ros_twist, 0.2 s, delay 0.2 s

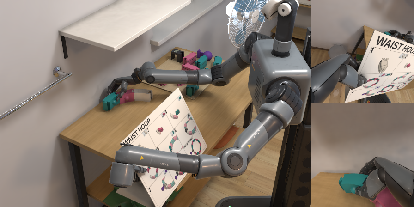R 741 -337 49, 47 59 -66, 79 -61 1, 32, tips 17 21 123, 26 69 124, 6 69 124, -14 67 121. L 581 301 148, -67 -55 -50, -74 44 51, 0, tips 17 -39 124, 24 -52 125, 6 -53 124, -13 -53 121. Camera 510 1409 1205, 1 -82 -57, -100 0 -2

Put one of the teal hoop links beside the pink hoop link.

right_twist: {linear: {x: -0.001, y: 0.005, z: -0.023}, angular: {x: 0.00, y: 0.00, z: 0.00}}
right_gripper: {position: 0.017}
right_thumb: {thumb_x: 0.000, thumb_y: 0.000, thumb_z: 0.000}
right_index: {index_x: 0.000, index_y: 0.000, index_z: 0.000}
right_middle: {middle_x: 0.000, middle_y: 0.000, middle_z: 0.000}
right_ring: {ring_x: 0.000, ring_y: 0.000, ring_z: 0.000}
left_twist: {linear: {x: 0.000, y: 0.000, z: 0.000}, angular: {x: 0.00, y: 0.00, z: 0.00}}
left_gripper: {position: 0.000}
left_thumb: {thumb_x: 0.000, thumb_y: 0.000, thumb_z: 0.000}
left_index: {index_x: 0.000, index_y: 0.000, index_z: 0.000}
left_middle: {middle_x: 0.000, middle_y: 0.000, middle_z: 0.000}
left_ring: {ring_x: 0.000, ring_y: 0.000, ring_z: 0.000}
